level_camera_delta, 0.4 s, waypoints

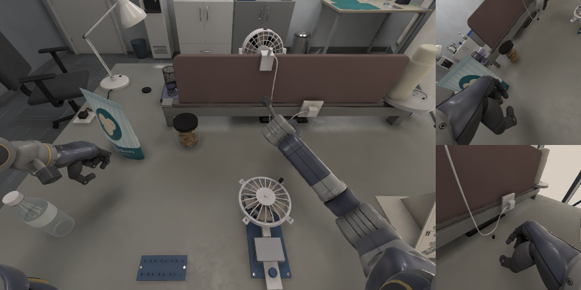R 236 515 527, -13 86 49, 92 -8 39, 16, tips 15 25 124, 15 68 125, 6 44 74, -10 40 66, -21 39 59. L -338 450 297, 0 100 1, -43 0 -90, 9, tips 18 -30 106, 18 -65 108, 7 -43 74, -10 -40 66, -21 -39 60. Base. Head 0 48. Camera 623, 0 74 67, 100 0 0

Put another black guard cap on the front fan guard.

R547521540507535511497t500503499i500497499m500500500r501500500l500500501 L500500500500500500501t500500500i500500500m500500500r500499499l500500500 B500500500 E499500
